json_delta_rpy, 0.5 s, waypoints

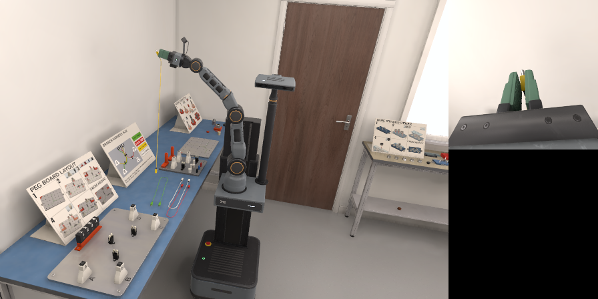R 137 -438 791, 17 -95 25, -98 -18 0, 10. Base. Camera 1672 130 987, -91 -12 -41, -16 98 7

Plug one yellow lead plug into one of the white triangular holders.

{"arm": {"position": {"x": -0.9, "y": 0.0, "z": 0.1}, "grip": 0.00}, "base": {"forward": 51.6, "left": 0.0, "turn_left": 0.0}}
